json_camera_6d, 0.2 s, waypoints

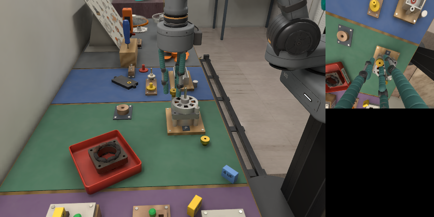R 34 -60 778, 0 83 56, 45 -50 73, 33. Base. Camera 489, -1 -83 -56
{"arm": {"position": [0.034, -0.060, 0.778], "rotation": [-0.891, -0.255, 0.376, 0.454, -0.504, 0.734], "gripper": 0.033}, "base": [0.000, 0.000, 0.000]}

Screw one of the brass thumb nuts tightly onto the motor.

{"arm": {"position": [0.035, -0.060, 0.778], "rotation": [-0.942, -0.185, 0.279, 0.334, -0.526, 0.782], "gripper": 0.033}, "base": [0.000, 0.000, 0.000]}
